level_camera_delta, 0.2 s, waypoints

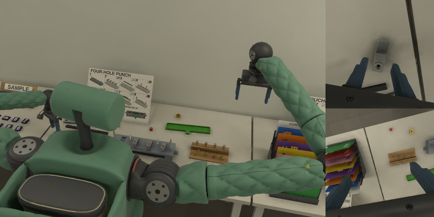R 388 784 1170, 0 100 0, -98 0 21, 110. L -598 1231 1502, 0 100 0, -73 1 68, 44. Base. Camera 1296, 1 59 81, 100 -2 0

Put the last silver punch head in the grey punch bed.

R500500500 L500510500 B500500500
